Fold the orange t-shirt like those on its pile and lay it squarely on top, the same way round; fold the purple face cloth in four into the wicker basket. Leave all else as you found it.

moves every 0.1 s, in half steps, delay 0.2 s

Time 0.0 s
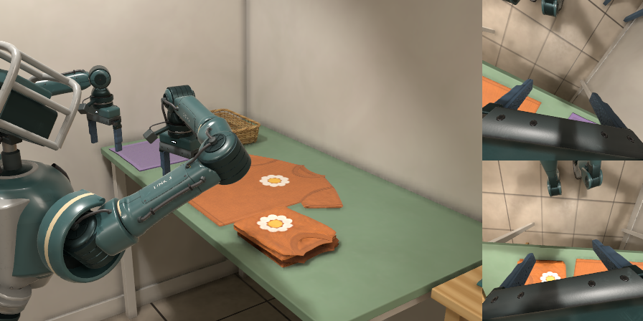C521 R462644581500600501423499564110e490600512 L393650669500600499423501564110e323607643

hold
B502501497
B509505489
B519510479
B528515469
B536520459
B543523450
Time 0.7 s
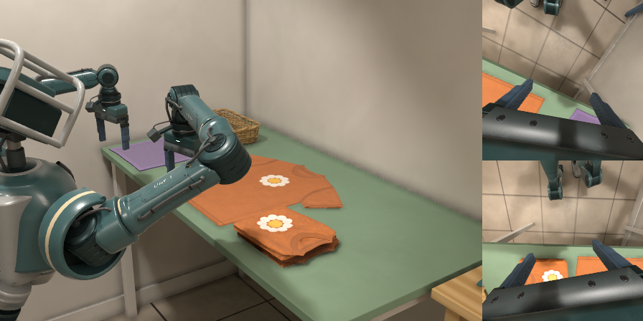C521 R467644584500600501427499569110e491600514 L403650675500600500427501569110e332607654

B549525444
B554527439
B558529435
B559530433
B560530432
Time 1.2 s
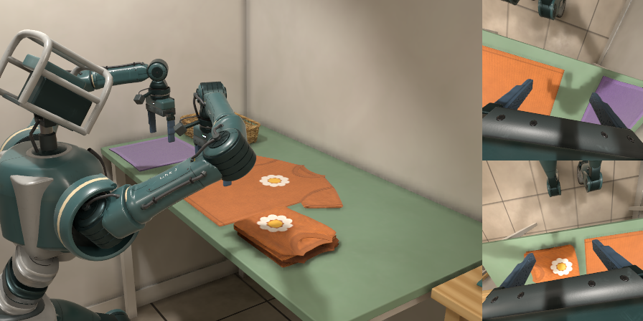C521 R487644592500600501446499584110e494600518 L447650697500600499446501584110e369607690

B559529433
B555527437
B551526441
B546523447
B539520456
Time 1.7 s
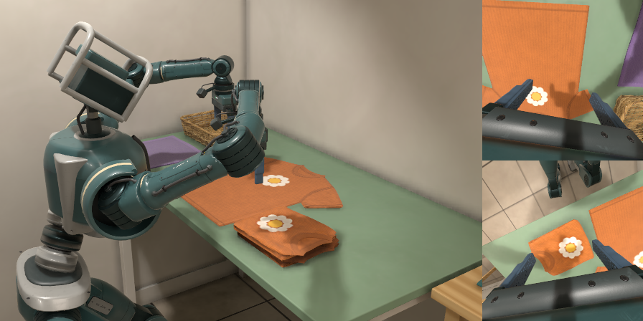C521 R510644595500600501468499595110e498600522 L496650706500600499468501595110e419607719

B531516464
B522512474
B513508484
hold
hold
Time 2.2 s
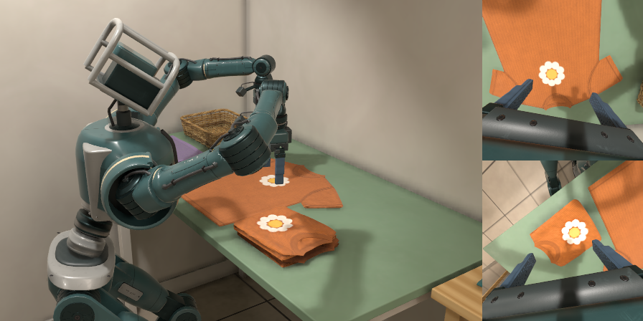C521 R519644595500600501478499598110e500600523 L518650707500600499478501598110e447607729

hold
hold
hold
hold
R499500502500502500460 L502500499500500500460
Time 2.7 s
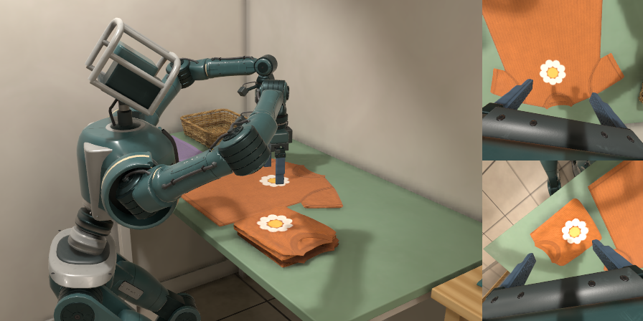C521 R519644595500600501478499598110e500600523 L517650707500600499478501598110e446607729

R496504507500514500460 L511504497501498496460
R492508512500526500460 L522506496504496495460
R489510515500530500460 L526508496504494493460
R488512517500532500462 L527508494504494493465
R486512519500532500500 L525508493504494493500
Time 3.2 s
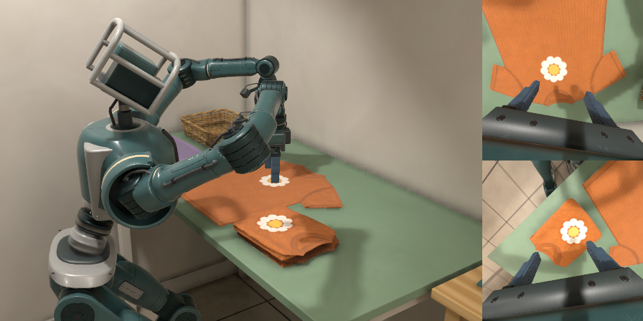C521 R518645597500600501494499600080e500600525 L521651706504600501475500597077e448607728

R488512519500532500500 L525508493504494493500
R488512517500532500500e497486516 L525510495504494495500
R488512517500530500500 L525510495504496495500
R488512519500530500500 L525510495504496493500
R485512521500532500500 L525510495504494493500
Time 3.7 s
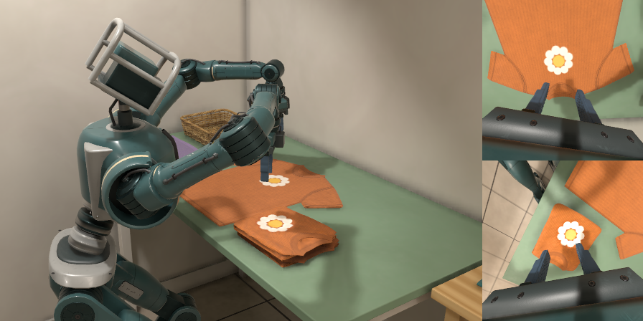C521 R514649603500600500527500596051e500597529 L529654704509599506470497595051e453607725

R485512521500532500500 L525510495502494494500
R485512521500532500500 L522510496502496492500
R487514521500532500500 L523510494504496493500
R487514521500532500500e495486522 L521512494504496495500
R485514521500530500500 L523512494502496494500e512496489
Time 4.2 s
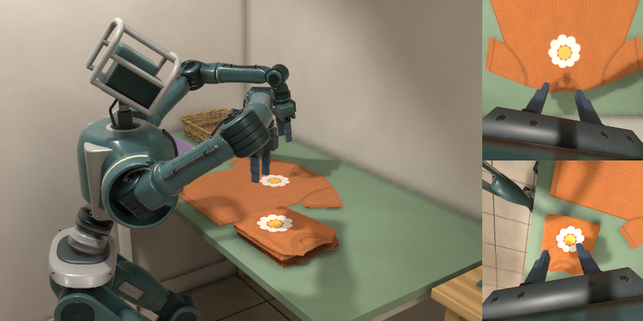C521 R510652608500600500553500585051e500594534 L535657703515598509465496594051e456607723

R485512523500530500500 L520512496502496494500
R483514522500532500500 L520510496502496494500
R482516524500532500500 L522512496502496494500
R482516526499532502500 L520512496502496494500
R480516525499532502500 L518512495504496495500
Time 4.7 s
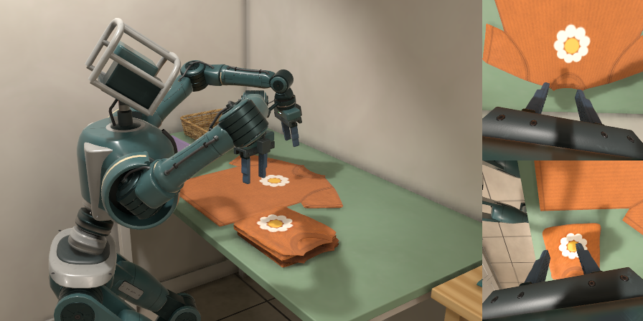C521 R506656614500600500576500565051e500591541 L541660702519597512462496592051e460608721

R475516526497532503500 L518514495504496495500
R473516527497530503500 L518514495502496494500
R475516528497530503500e491486537 L520514498502496494500
R473516525497532503500 L518512497502496494500
R473516525497532503500 L516514496502496494500
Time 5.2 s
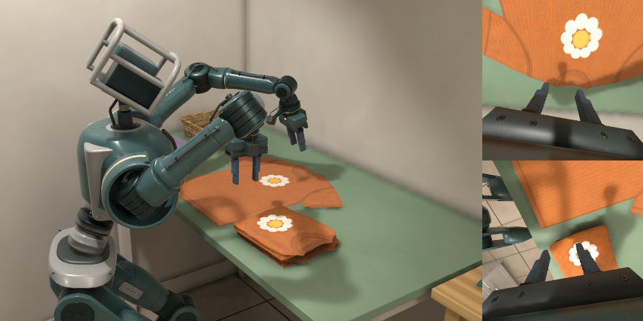C521 R499661623496600497593505537051e498588550 L546664700524596515457496590051e463609719

R471518527495532503500 L518514497501496496500
R471518525494530505500 L518514495501496496500
R474518523494530505500 L516514495502498494500
R477518520495530503500 L516514496501498496500
R478518518495530503500 L516514496501496496500
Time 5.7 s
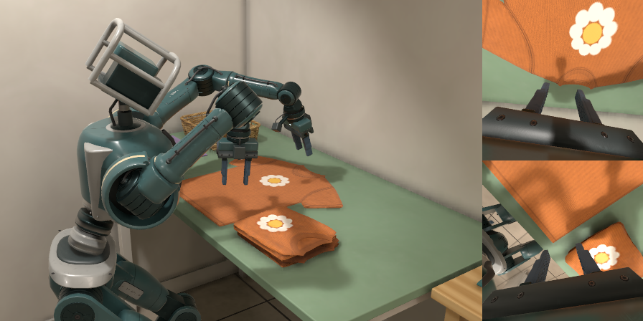C521 R491666629491599494599509508051e497587561 L551668699527595517454497589051e466611717

R478516516495530503500 L516514496501496496500
R481518515493530502500 L514516496501498496500
R483518514494530500500 L513516498501498496500
R484518512496528501500 L513514498501496496500
R484518510496528501500e486494525 L514514496501496496500e509500490
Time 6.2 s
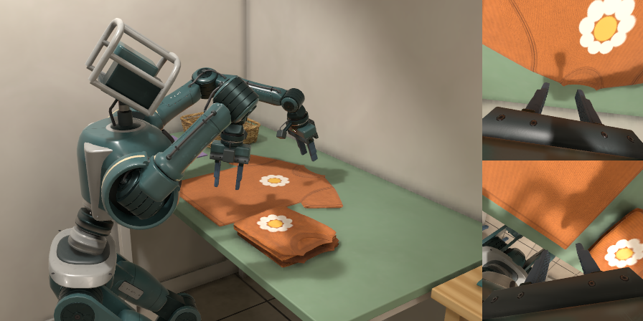C521 R486671634488599492597510479051e495586569 L555672698530593519451498587051e469613715

R484518510494528500500 L512514495501498496500
R484518510494528500500 L511514497501498496500
R484520510494528500500 L511518497501498496500
R487520509494528500500 L512518495
R485520508494528500500 L512516495501498498500
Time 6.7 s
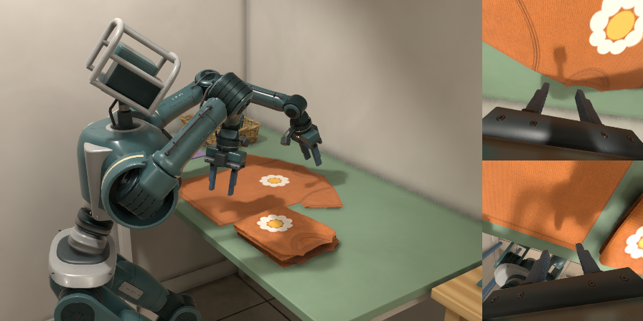C521 R482676636484598490588509453051e492585576 L558676697532592521449498586051e471614713

R487520509494526500500 L511516497501498496500
R488520507494526500500 L511520499501498496500
R488520507494526500500 L509520499499498498500
R488520505494528500500 L509518497499498498500
R489520503492526500500 L509518497501498498500
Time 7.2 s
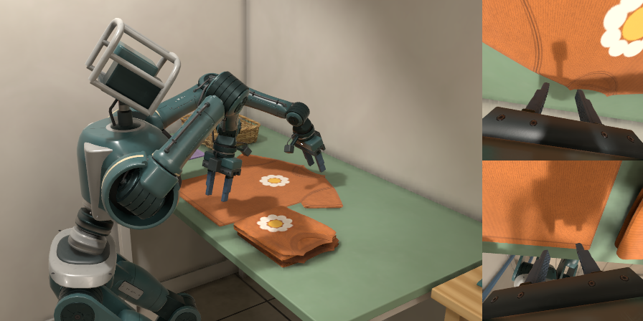C521 R479681638482598488574506434051e489586582 L561681697534591522447499585051e473617711

R489520503492526500500e499510516 L509520497501498498500
R491520501494526500500e512516510 L507520498501498498500
R492518500494524500500e515518505 L507520498501498498500
R496512499496514499500e510512503 L504512499
R498504501498504499500
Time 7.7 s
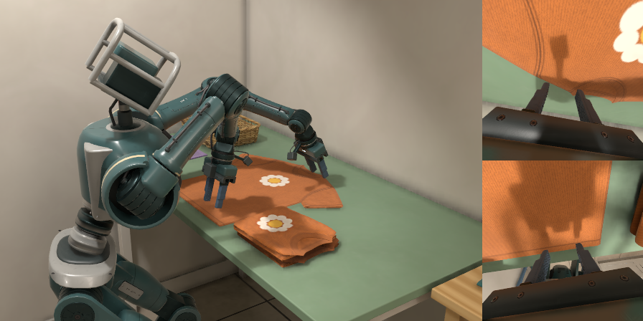C521 R476686639478597486556501417051e491590586 L563686696535591523446500584051e476620710

hold
hold
R501504498 L502506501
R499510498 L502510501
R497514497 L502514501
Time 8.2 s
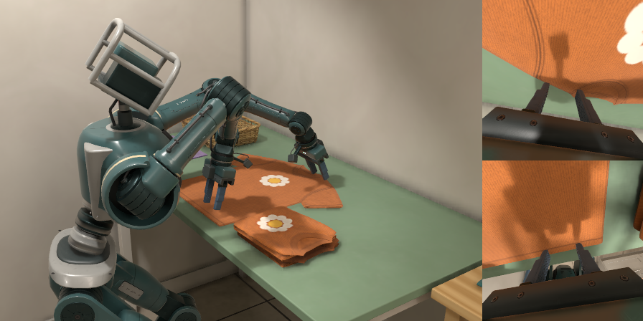C521 R476688639478597486554500416051e491590586 L564688696535591523446500584051e476620710

R497512497 L504514501
R499512498 L503514503
R499512498e511510499 L501512502
Re511510497 L502506501
hold
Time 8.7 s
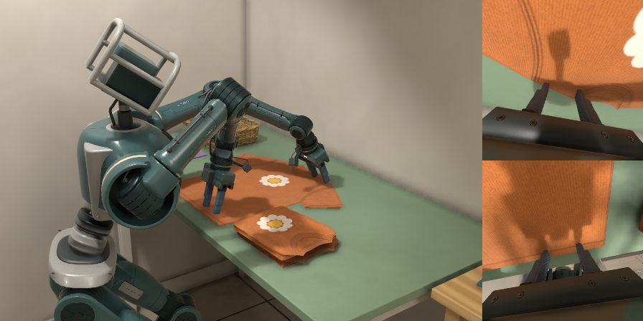C521 R475691638478597486554500416051e492592587 L564691696535591523446500584051e477622709

hold
hold
R500502500 L500502500
R498504499 L500504500
R498506499 L501506502
R498506499 L501506502
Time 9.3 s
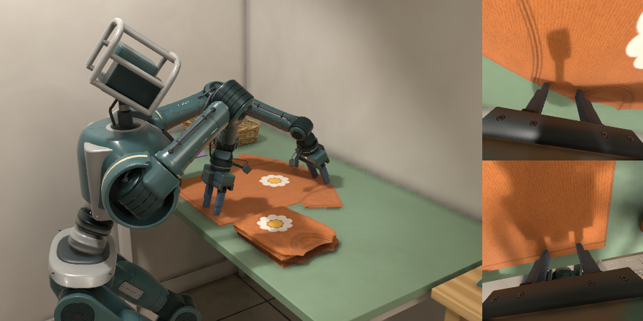C521 R475691638478597486554500416051e493593587 L565691696535591523446500584051e477623709

R498506499 L502506501
R498506499 L504504501
R498506499 L504504501
R499506498
R499508498 L499506502
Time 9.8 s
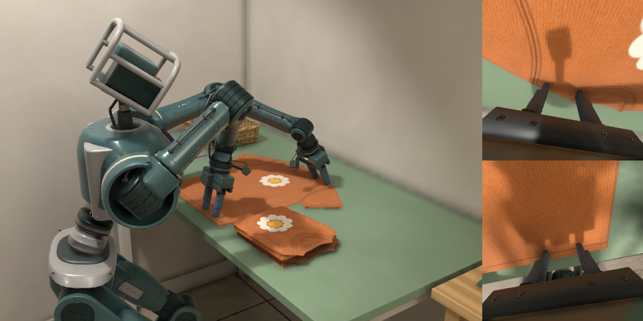C521 R474693638478597486554500416051e493593588 L565692697535591523446500584051e477623709

hold
R499506498 L501506502
hold
R501504498
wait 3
R499506498500498500490 L501508502500500500490
R499506498500498500490 L501508502500500500490
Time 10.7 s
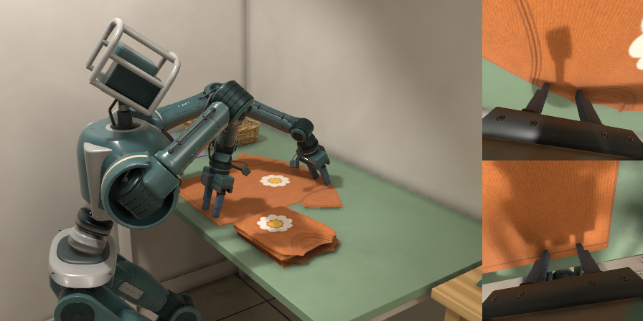C521 R474693638478597487554500416051e493593587 L565692697536591523446500584051e477624709

R501504498498500501490 L499506502500500500490
R500506500498500501490 L499508502500500500490
R500506500500500500490 L499508502500500500490
R501506498500500500490 L500508500501500502490
R501506498500500500490 L500508500501500502490
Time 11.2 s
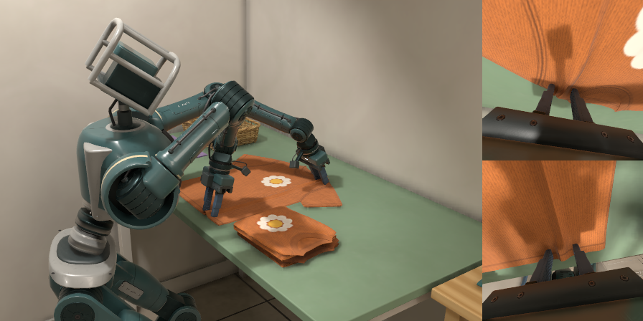C521 R474693638478597487554501416029e493593587 L565692697536590523446501584025e477624709

R501506498498500499490 L501508502500500500490
R501504498498500499490 L499508502500500500490
R500504500499500502490 L499508502499500502494
R501506498499500502494 L499508502499500502495
R501506498500500500495
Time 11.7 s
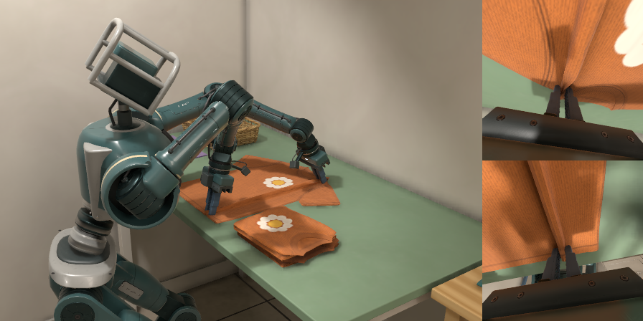C521 R474693638478597487554501416006e493593587 L565692697536590523446500584005e477624709

hold
hold
L501508502500500500490
R500504500
L499508502
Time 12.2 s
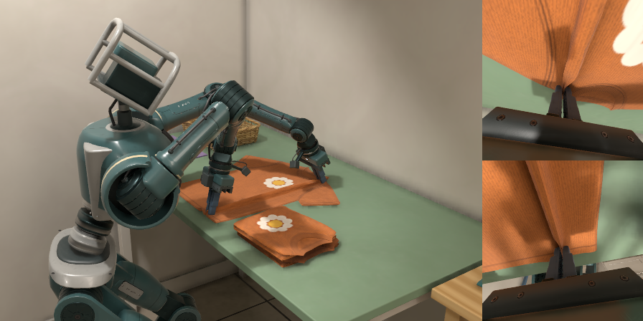C521 R474693638478597487554501416004e493593587 L565692697536590523446500584005e477624709

R500506500
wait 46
R500504500
R500496500e501494504 L501500502e502494499
R500484500e501480504 L499486502e502482499
R500472500e501470502 L499472502e501468498
R498460499e500462500 L499458502e500460500
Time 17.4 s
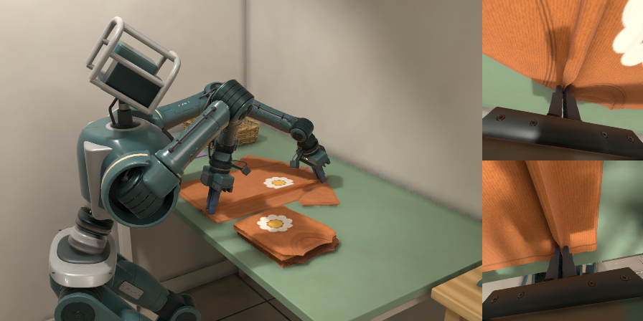C521 R474691638478597486554500416004e493591587 L565691697536591523446500584005e477622709

R500450500e499456498 L502450501e500458500
R500448500e499454496 L502448501e500456500
R500456500e500458500 L500456500e500458500
R500460500e499460502 L500460500e500460500
R500460500e499460502 L500460500e500460500
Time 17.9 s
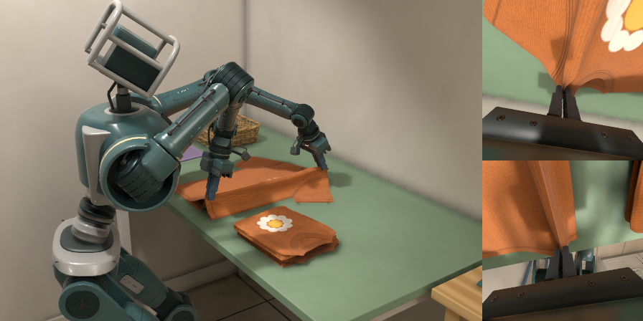C521 R474677638478597486554500416004e493579587 L565677697536590523446500584005e477610709

R500460500e500460500 L500458500e500460500
R500462500e501462502 L500462500e501460498
R500460500e501460502 L500462500e501460498
R500460500e499460502 L500458500e501460498
R498462499e499462502 L500462500e500462500
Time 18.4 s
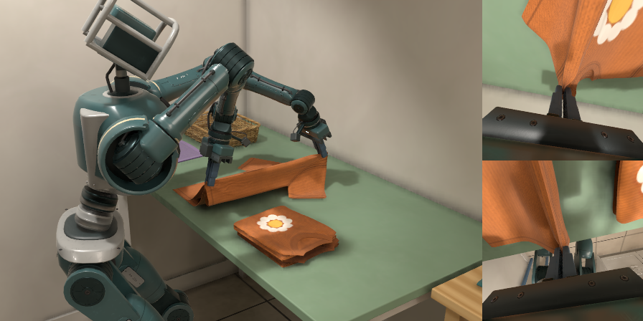C521 R474667638478597486554500416004e493568587 L565667697536590523446500584005e477599709

R498462499e500462500 L500462500e500462500
R500462500e501462502 L500464500e501464498
R500460500e502460501 L500460500e501460498
R500460500e500460500 L500458500e501460498
R500462500e499462502 L500462500500500500500e501462498
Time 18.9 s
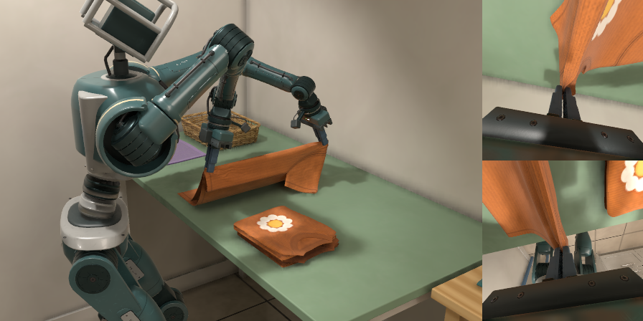C521 R474655638478597486554500416004e493557587 L565655697536590523446500584005e477588709

R500462500e501462502 L500464500e501464498
R500460500e501460502 L500460500e500460500
R500464500e501462502 L500462500e500460500
R500474500e502466507 L500472500e502466499
R500484500e501478504 L502484501e502478499
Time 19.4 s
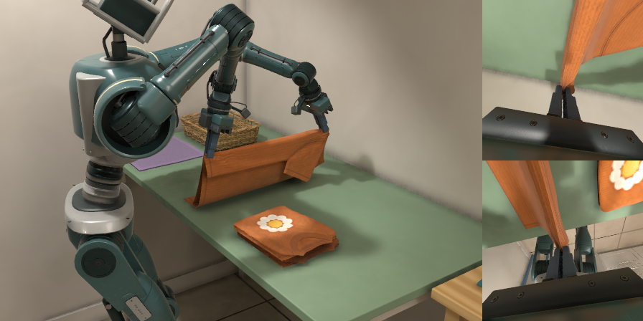C521 R474645638478597487554501416004e493546587 L565645697536591523446500584005e477577709

hold
R501498498
hold
hold
hold
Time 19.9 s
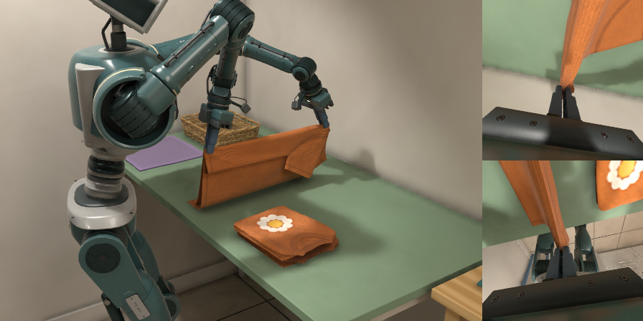C521 R474644638478597487554501416004e493544587 L565644697536591523446500584005e478574709

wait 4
R499482498498500499500 L498480499
R499464498 L498462499500498500500
R499456496500498500500 L499454498
R500456494 L499458498500498500500
R502458492498498499500 L499458498
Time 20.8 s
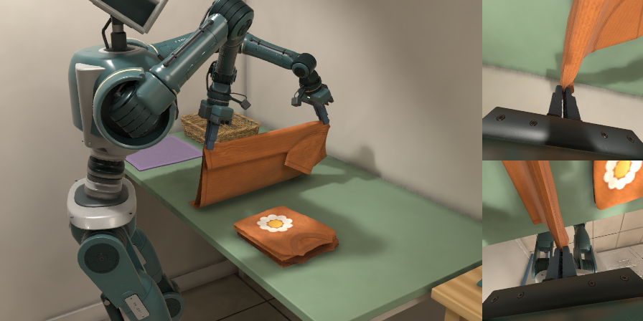C521 R474637637479597486555500416004e492540585 L565637697536591523445500584005e477571709

R503460490498496499500 L496460499498498499500
R504462489498496499500 L498460499498496499500
R505462489 L499462498
R506464487498496499500 L497464497498496501500e497480495
R507464485499496498500 L499464498e495478494
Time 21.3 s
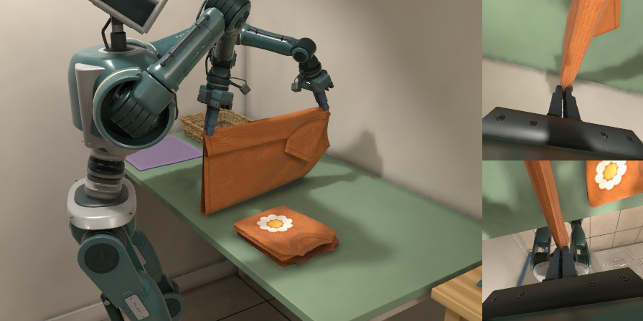C521 R475626635480597484557499418004e491536579 L564626696535591523443501582005e475567709

R507464485499496498500 L498464499498496499500
R507464485498494499500 L496466499498496499500
R509466484498494499500 L496466499498496499500
R509468484499496498500 L497468497498494499500
R510470482499494498500 L499468498498494499500
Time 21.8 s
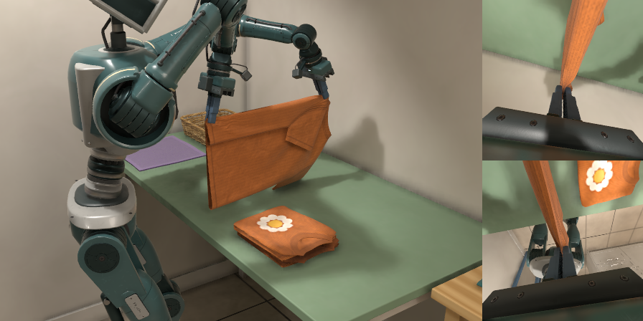C521 R477617631482597482561497420004e489531572 L564618696534591522441502581005e474562708

R510470480499492498500 L499470498498494499500
R513470477499492498500 L496470499496492499500
R518472474497492497500 L496470499497492497500
R521472471497490495500 L497470497497492497500
R525472468499488496500 L497474497496490499500
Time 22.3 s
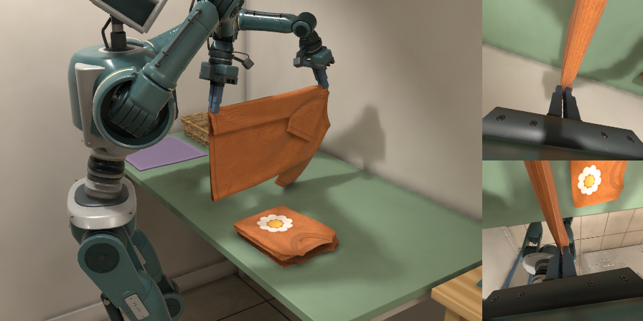C521 R481608624486597480566494425004e488529565 L563608695534591522435505576005e473559708

R528472465499488496500e490490464 L497474497496488499500
R530474465498486493500 L497474497495488496500e495484494
R532474464498486493500 L494474498495488496500
R535476462498486493500 L494476498495488496500
R538478464500484494500 L497476497495486496500
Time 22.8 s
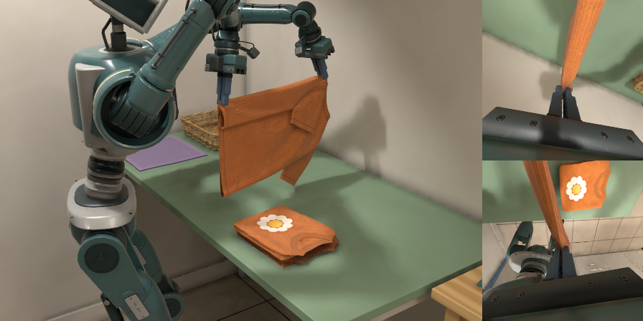C521 R488601615494597478574490434004e486526556 L561601694534592522428510569005e472556706

R538480466500484494500 L497478497494486498500
R523486480 L497488497
R506496494
L499500502501498498500
hold
